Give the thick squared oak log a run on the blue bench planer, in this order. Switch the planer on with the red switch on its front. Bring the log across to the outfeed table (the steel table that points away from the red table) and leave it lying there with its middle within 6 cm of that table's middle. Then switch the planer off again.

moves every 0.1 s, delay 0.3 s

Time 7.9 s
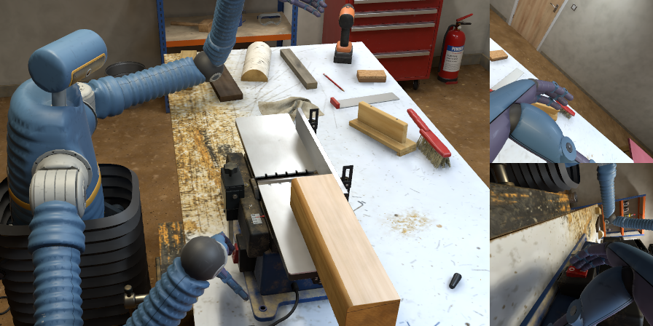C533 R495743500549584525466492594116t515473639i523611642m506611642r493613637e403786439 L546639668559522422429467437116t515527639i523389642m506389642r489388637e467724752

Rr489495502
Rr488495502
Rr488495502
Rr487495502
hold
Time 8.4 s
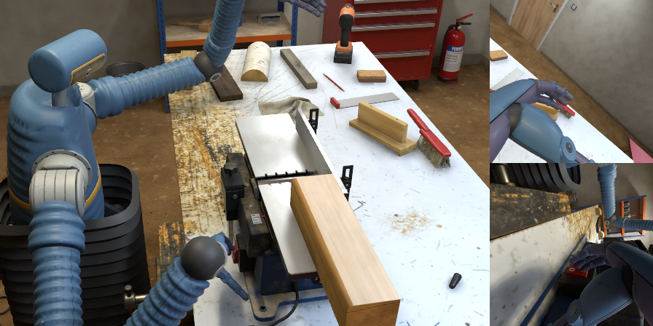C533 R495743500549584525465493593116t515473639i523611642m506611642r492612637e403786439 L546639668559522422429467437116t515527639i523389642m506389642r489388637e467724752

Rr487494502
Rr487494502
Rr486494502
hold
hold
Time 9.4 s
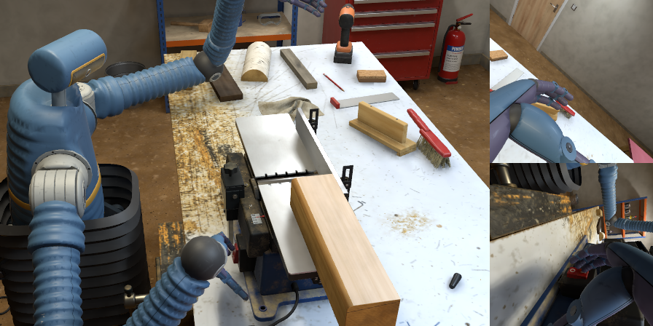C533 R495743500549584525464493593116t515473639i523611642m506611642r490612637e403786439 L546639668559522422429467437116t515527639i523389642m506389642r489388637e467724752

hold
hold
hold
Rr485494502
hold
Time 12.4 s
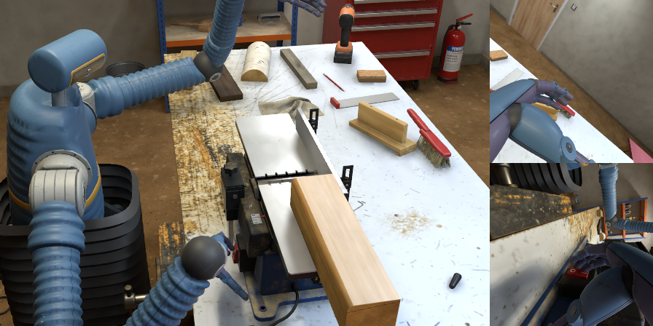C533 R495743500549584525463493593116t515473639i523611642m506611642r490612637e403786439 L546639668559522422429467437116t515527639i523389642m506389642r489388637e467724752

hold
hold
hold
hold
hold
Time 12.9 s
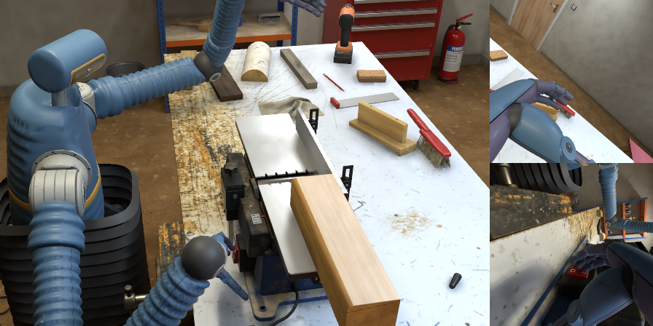C533 R495743500549584525463493593116t515473639i523611642m506611642r490612637e403786439 L546639668559522422429467437116t515527639i523389642m506389642r489388637e467724752

hold
hold
hold
hold
Rr484494502
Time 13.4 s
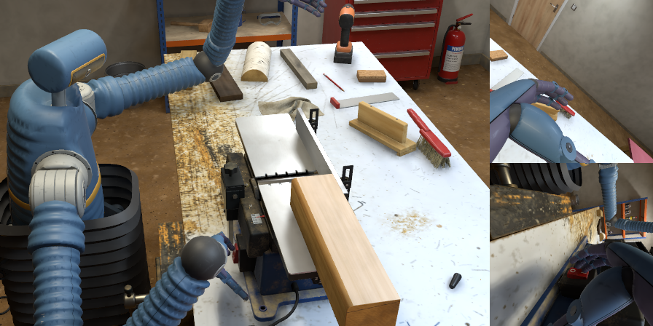C533 R495743500549584525463493593116t515473639i523611642m506611642r490612637e403786439 L546639668559522422429467437116t515527639i523389642m506389642r489388637e467724752

hold
hold
hold
hold
hold
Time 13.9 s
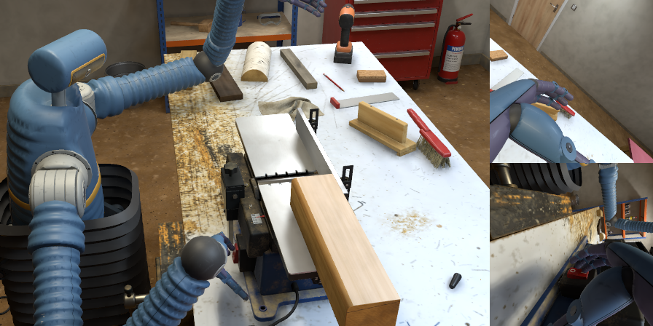C533 R495743500549584525463493593116t515473639i523611642m506611642r490612637e403786439 L546639668559522422429467437116t515527639i523389642m506389642r489388637e467724752

hold
hold
hold
hold
hold
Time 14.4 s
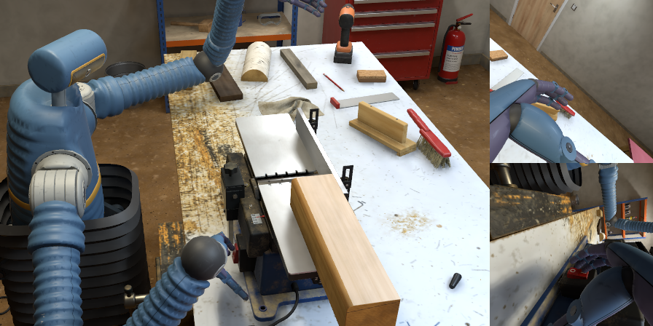C533 R495743500549584525463493593116t515473639i523611642m506611642r490612638e403786439 L546639668559522422429467437116t515527639i523389642m506389642r489388637e467724752

hold
hold
hold
hold
hold
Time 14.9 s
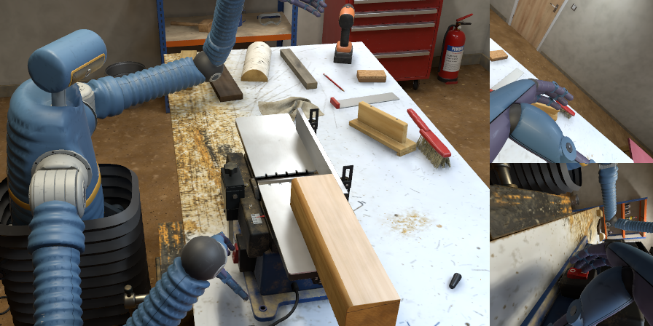C533 R495743500549584525463493593116t515473639i523611642m506611642r490612638e403786439 L546639668559522422429467437116t515527639i523389642m506389642r489388637e467724752

hold
hold
hold
hold
hold
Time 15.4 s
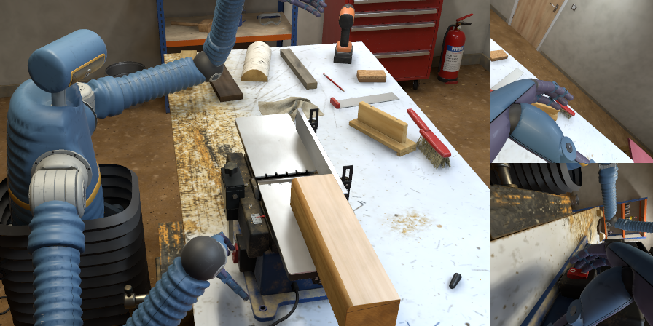C533 R495743500549584525463493593116t515473639i523611642m506611642r490612638e403786439 L546639668559522422429467437116t515527639i523389642m506389642r489388637e467724752

hold
hold
hold
hold
hold
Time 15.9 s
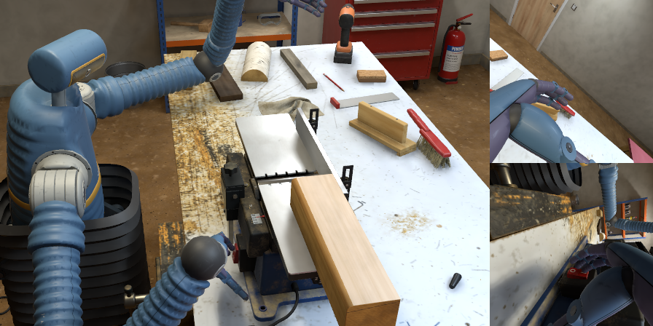C533 R495743500549584525463493593116t515473639i523611642m506611642r490612638e403786439 L546639668559522422429467437116t515527639i523389642m506389642r489388637e467724752

R503499502
R497499501
R490497499500507501500r484495501
R482488497501509502500
R476477496502510503500r494495500
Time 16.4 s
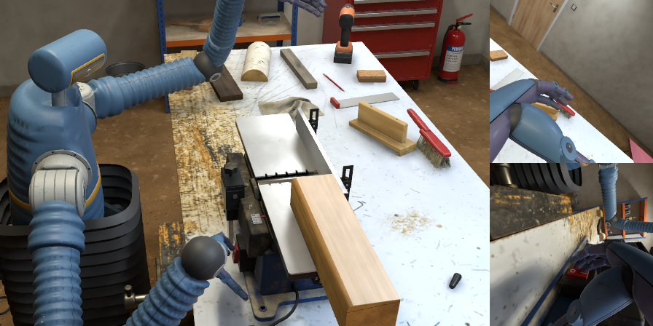C533 R494743500549584525463493593116t515473639i523611642m506611642r489612638e403786439 L546639668559522422429467437116t515527639i523389642m506389642r489388637e467724752

R482463496503512504500r506501500e499483491
R494451497503513505500r513504499
R502445498504514506500r513505499 L498498502
R505444499504514506500
R507444499504515505500r504501500 L499499502
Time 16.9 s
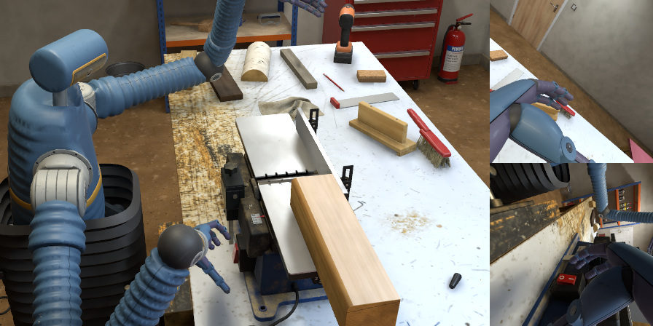C533 R486732498548585521478489597116t515473639i523611642m506611642r478608638e401785438 L546639668559522422429467437116t515527639i523389642m506389642r489388637e467723753

R509445499504516505500
R512452500505516505500r501500500
R516459501504517504500 L498498501
R519466502504518504500
R520470503504518504500
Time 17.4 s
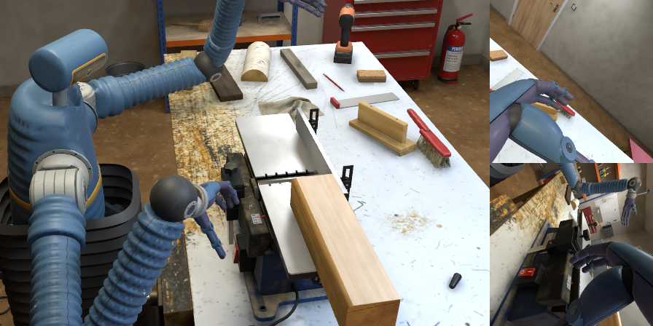C533 R490703496543589514507481598116t515473639i523611642m506611642r489612638e407758428 L546639669559522422429467437116t515527639i523389642m506389642r489388637e467724753

R522475503503518504500
R523479503503518503500
R523482503503518503500
R524485504503518503500
R525487504503519503500
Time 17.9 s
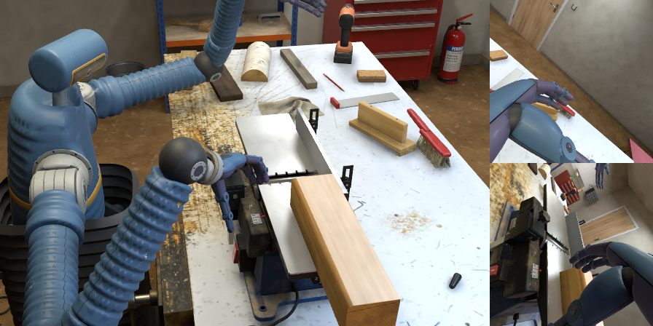C533 R500689497539592508538477590116t515473639i523611642m506611642r490611638e409735424 L546639669559522422429467437116t515527639i523389642m506389642r489388637e467723753

R526488504503519503500
R526489504502518503500
R526491504502518503500
R527493504503518503500
R528494504503518503500e509465508
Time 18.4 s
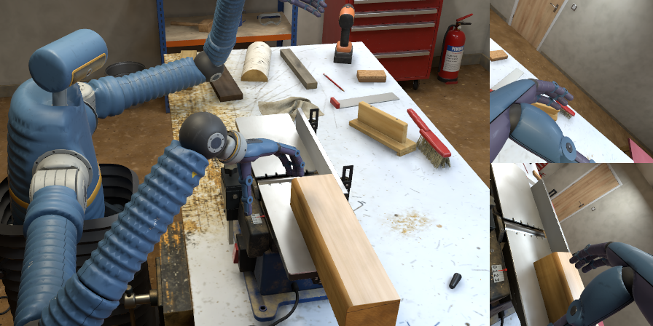C533 R516681498532595500570476567116t515473639i523611642m506611642r490612638e409716424 L546639669559522422429467437116t515527639i523389642m506389642r489388637e467723753

R528495504502519503500e511463510
R528497505502519503500e513463512
R526495504502517503500
R523496503502515503500
R516496502501511501500
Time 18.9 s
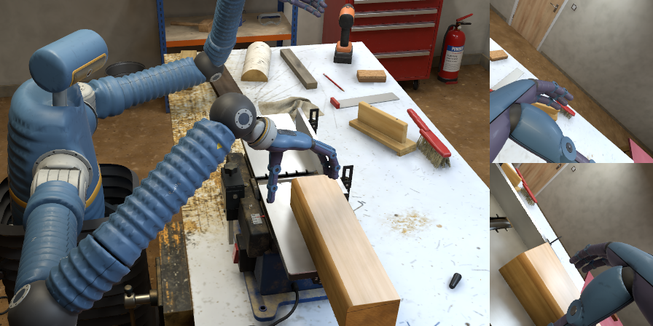C533 R531679499524597495590479538116t515473639i523611642m506611642r490612638e413695427 L546639669559522422429467437116t515527639i523389642m506389642r489388637e467724752

R509498502500507500500
R503498501
R500498501500501500500
hold
R498498502
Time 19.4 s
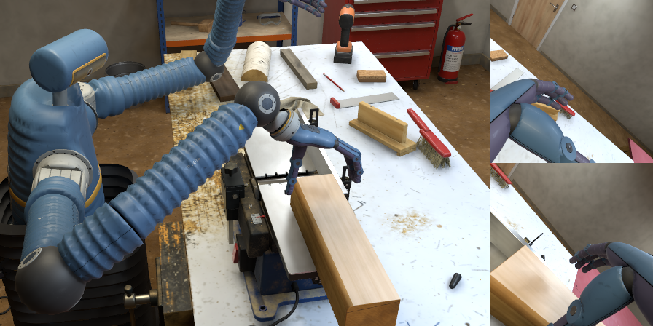C533 R540678500519598493597482518116t515473639i523611642m506611642r490612638e417681432 L546639669559522422429467437116t515527639i523389642m506389642r489388637e467723752

hold
hold
R498497501
hold
hold
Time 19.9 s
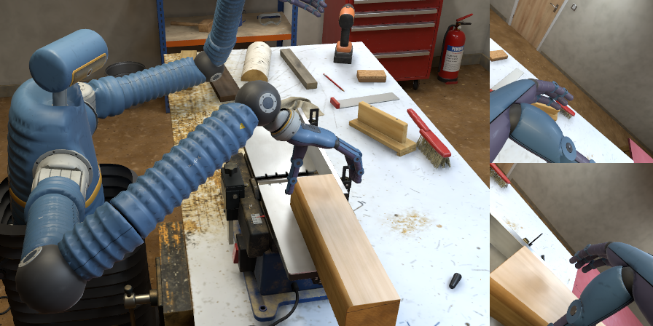C533 R541678500519598493597483517116t515473639i523611642m506611642r490612638e417680433 L546639669559522422429467437116t515527639i523389642m506389642r489388637e467723752

R498498501
hold
hold
hold
hold
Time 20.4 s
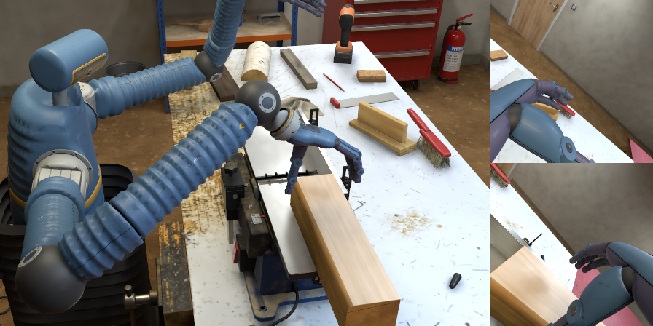C533 R541678500519598493597482517116t515473639i523611642m506611642r490612638e417680433 L546639669559522422429467437116t515527639i523389642m506389642r489388637e467723752

hold
hold
hold
hold
hold
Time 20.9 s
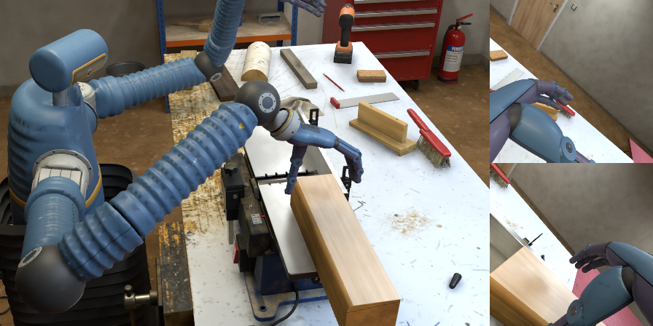C533 R541678500519598493597482517116t515473639i523611642m506611642r490612638e417680433 L546639669559522422429467437116t515527639i523389642m506389642r489388637e467723752

hold
hold
hold
hold
hold
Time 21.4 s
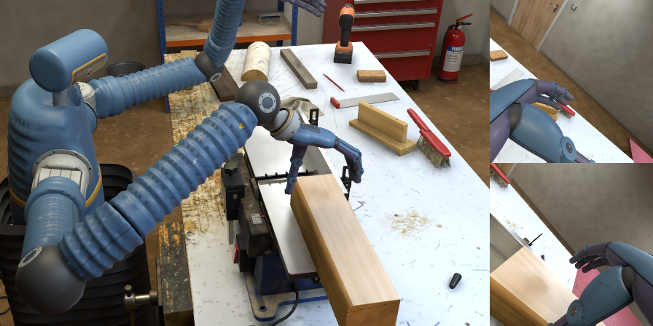C533 R541678500519598493597482517116t515473639i523611642m506611642r490612638e417680433 L546639669559522422429467437116t515527639i523389642m506389642r489388637e467723752

R500504501
R501512500
R503523498
R505531497
R506533497
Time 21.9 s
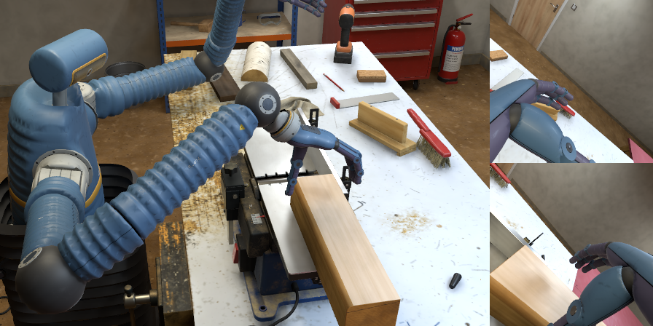C533 R541679500519598493597482517116t515473639i523611642m506611642r490612638e417680433 L546639669559522422429467437116t515527639i523389642m506389642r489388637e467723752

R504528497500499500500
R497517498500497500500
R491506498500495500500
R489499498500494500500
R489498498500495500500
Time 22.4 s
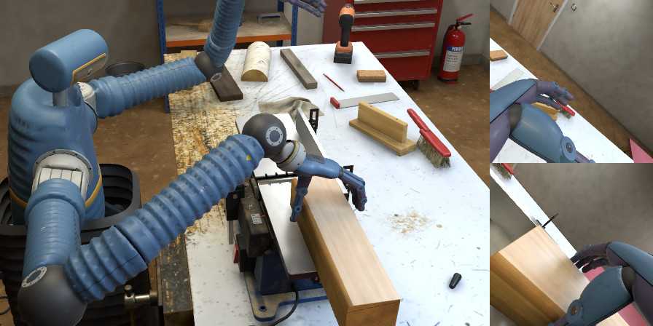C533 R544696498519598493597483518116t515473639i523611642m506611642r490612638e417689430 L546639668559522422429467437116t515527639i523389642m506389642r489388637e467723752

R489498498500495500500
R489498497500494500500
R488498497500494500500i500496501
R487498497500495500500i500495502
R489498498500495500500i499494502
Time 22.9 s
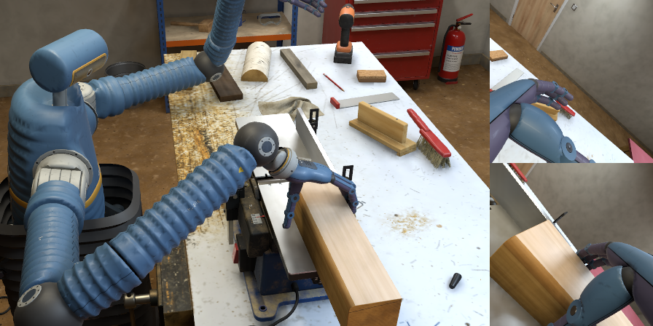C533 R539697497520598495595483528116t515473639i523614641m506611642r490612638e415697427 L546639669559522422429467437116t515527639i523389642m506389642r489388637e467723753

R491498500500496500500i499494502
R495499506i499494502
R498498514i500493502
R497498526
R494498533
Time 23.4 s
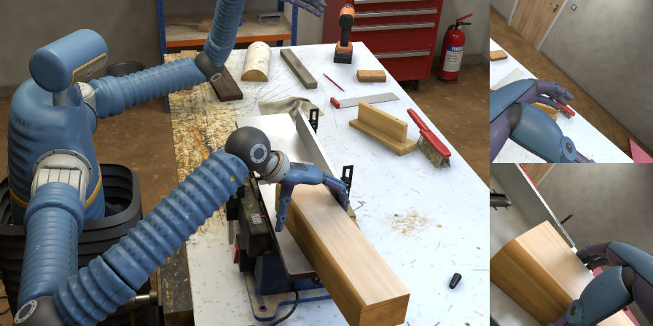C533 R535696496520598497592482536116t515473639i523613642m506612642r490612637e413703426 L546639668559522422429467437116t515527639i523389642m506389642r489388637e467723752

R493498529i500499500e506486504
R494498519i500503499
R496499509i500504499
hold
hold
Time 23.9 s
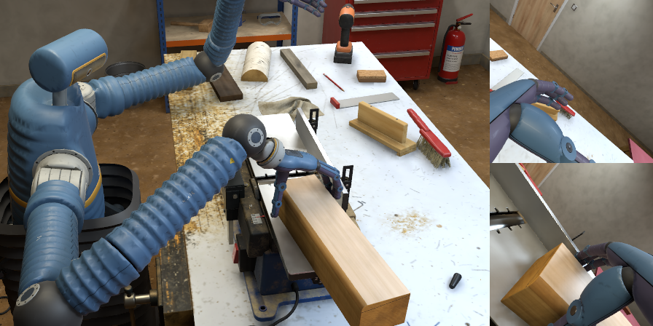C533 R533696508520598496592483536116t515473639i523607643m506611642r490612637e415696427 L546639669559522422429467437116t515527639i523389642m506389642r489388637e467723753

L498498501
hold
hold
R500498502
R501498502500502500500
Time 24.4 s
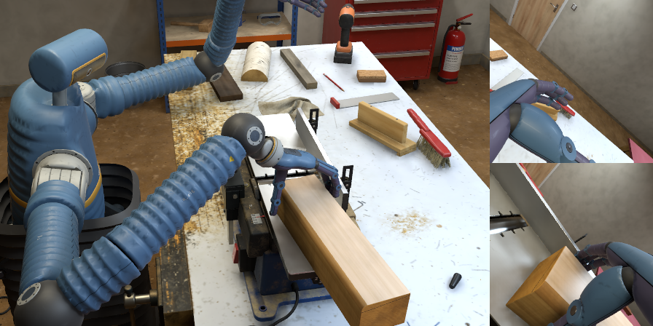C533 R532697510520598497592482536116t515473639i523611643m506611642r490612637e415696428 L546639668559522422429467437116t515527639i523389642m506389642r489388637e467723752

R501498502
R501498503500502500500
hold
hold
hold
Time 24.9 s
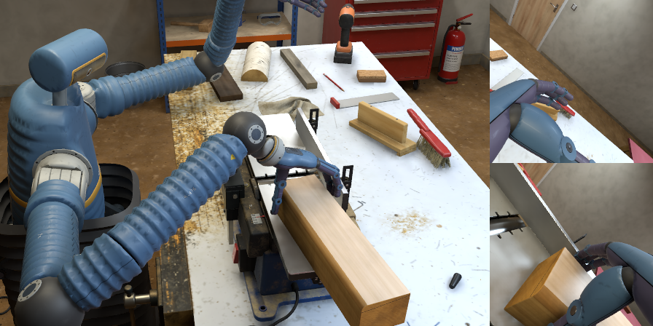C533 R533697510520598496592483534116t515473639i523611643m506611642r490612637e415694428 L546639668559522422429467437116t515527639i523389642m506389642r489388637e467723752

hold
Rt500501501i500499500m500498500r500499500
Rt500504502i500495500m500495500r500495500
Rm500495500
Rt500505502i500496500m500495500r500495500
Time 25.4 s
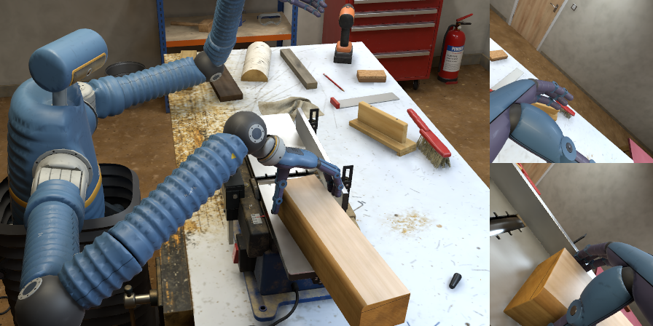C533 R534697510520598496593483533116t515473639i523611643m506611642r490612637e416693428 L546639668559522422429467437116t515527639i523389642m506389642r489388637e467723752

Rt500499500i500496500m500495500r500495500
R499498501i500496500m500495500r500495500
Rt500499500i500496500m500495500r500495500
Ri500496500m500495500r500495500
Ri500496499m500495500r500495500
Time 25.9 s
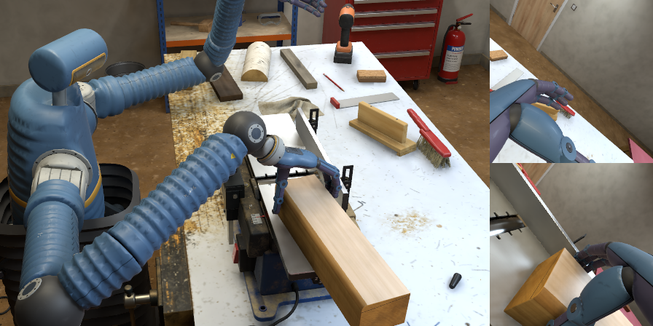C533 R533696510520598496593482533114t515475640i523604643m506603642r490604637e416694428 L546639668559522422429467437116t515527639i523389642m506389642r489388637e467723752

Rt500499500i500496500m500495500r500495500
Ri500495500m500495500r500495500
Ri500494500m500495500r500495500
Rm500499500r500499500
Ri500495500
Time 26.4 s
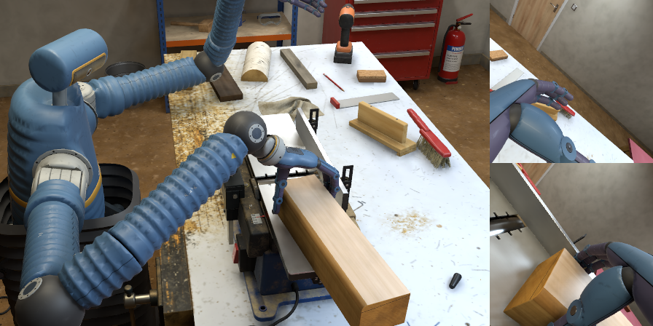C533 R534697510520598496593483533107t515474639i523597642m506596642r490596637e416693428 L546639668559522422429467437116t515527639i523389642m506389642r489388637e467723752

Rt500517505i500494500m500497500r500498500
Rt500531507i499486500m500492499r500496500
Rt501543507i499479499m500488499r500494500
Rt501536505i499478498m500487498r500493500
Rt501538501i499472496m500482497
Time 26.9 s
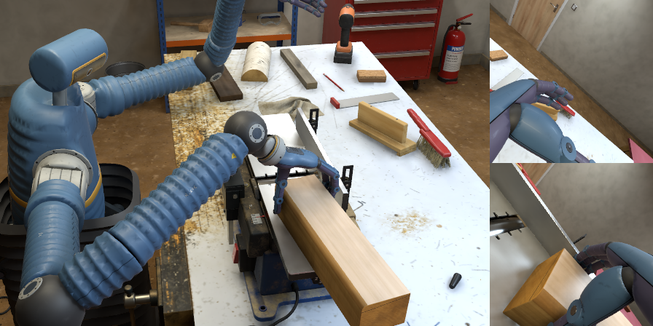C533 R534697510520598496593483533098t515480641i523593642m506594642r490595637e416693428 L546639669559522422429467437116t515527639i523389642m506389642r489388637e467723752

Rt501537501
Rm500482498
Ri498474497r500493500
hold
hold
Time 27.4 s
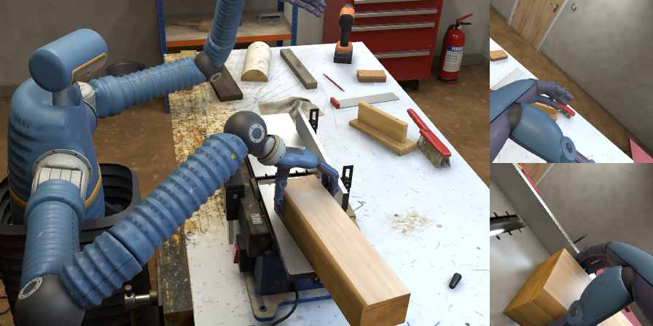C533 R534697510520598496593483533092t515484641i523591642m506592642r490593637e416693428 L546639669559522422429467437116t515527639i523389642m506389642r489388637e467723752

hold
hold
R499495501
R500493501502501500500
R500491501
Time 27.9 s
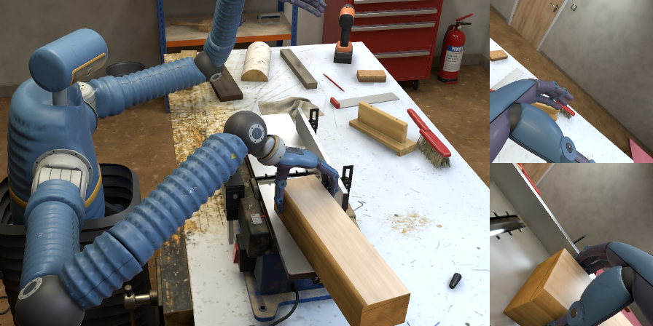C533 R534697510520598496593483533092t515485642i523591642m506592642r490594637e416693428 L546639668559522422429467437116t515527639i523389642m506389642r489388637e467723752

R500491501502500501500
hold
R499495502
hold
hold
